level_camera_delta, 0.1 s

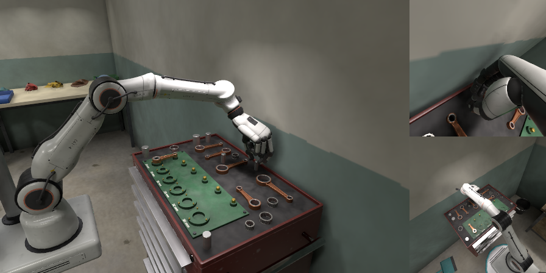R 203 503 901, 5 100 3, 86 -2 -51, 19, tips 22 46 177, 33 87 178, 9 87 178, -14 57 94, -30 56 85. Base. Camera 562, -1 41 91, 100 1 0

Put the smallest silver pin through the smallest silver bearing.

R500510499500500500499t500500500i500499500m500500500r500500500l500500500 B500500500
